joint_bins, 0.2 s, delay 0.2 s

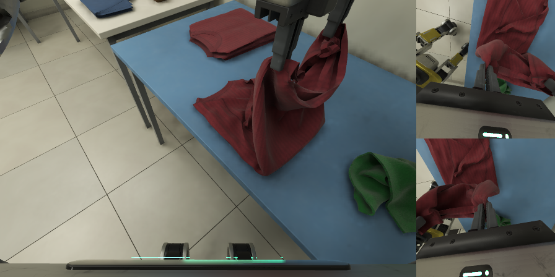R joints 109 39 -95 78 -77 104 -3, 500 -245 1074, -7 -6 -100, 66 -75 0, 6. L joints 106 -7 -85 69 -71 96 120, 393 -120 1075, -7 -5 -100, 65 -76 -1, 5. Torso joints 401. Base. Head 0 56. Camera 111 0 1262, 56 0 -83, 0 -100 0

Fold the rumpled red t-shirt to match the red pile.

129 135 128 133 128 129 130 16 128 122 128 122 128 129 123 15 128 128 128 131 128 128
